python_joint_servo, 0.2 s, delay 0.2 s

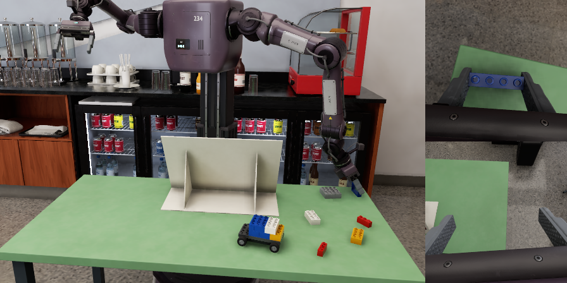R joints 90 128 -61 136 -66 28 -95, 345 -393 546, 60 28 -75, 46 -89 4, 110. L joints 20 75 -125 76 -7 -26 41, -53 644 28, -25 48 -84, 88 47 0, 63. Torso joints 859. Base. Camera 1428 721 633, -86 -42 -29, -44 90 1
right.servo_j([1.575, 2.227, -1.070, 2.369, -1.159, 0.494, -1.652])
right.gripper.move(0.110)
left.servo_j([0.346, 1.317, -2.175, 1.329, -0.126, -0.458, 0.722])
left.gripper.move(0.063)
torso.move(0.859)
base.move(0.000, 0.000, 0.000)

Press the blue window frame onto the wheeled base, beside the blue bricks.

left.servo_j([0.366, 1.369, -2.170, 1.387, -0.129, -0.473, 0.690])
left.gripper.move(0.052)
